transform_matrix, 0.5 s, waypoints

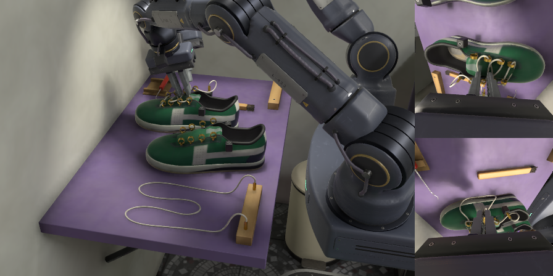R 515 -205 99, -26 43 -87, -97 -7 25, 5. L 506 -137 99, -23 -20 -95, 97 6 -25, 13. Base. Camera 210 913 645, 18 -82 -54, -98 -22 0
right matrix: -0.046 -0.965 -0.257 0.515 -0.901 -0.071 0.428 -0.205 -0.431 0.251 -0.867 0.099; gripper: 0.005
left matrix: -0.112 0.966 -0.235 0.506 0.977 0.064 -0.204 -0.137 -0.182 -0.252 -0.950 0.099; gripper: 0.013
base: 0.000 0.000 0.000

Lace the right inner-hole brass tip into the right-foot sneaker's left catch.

right matrix: -0.052 -0.965 -0.255 0.510 -0.898 -0.067 0.435 -0.204 -0.437 0.252 -0.863 0.092; gripper: 0.000
left matrix: -0.112 0.966 -0.234 0.506 0.977 0.064 -0.205 -0.137 -0.183 -0.252 -0.950 0.099
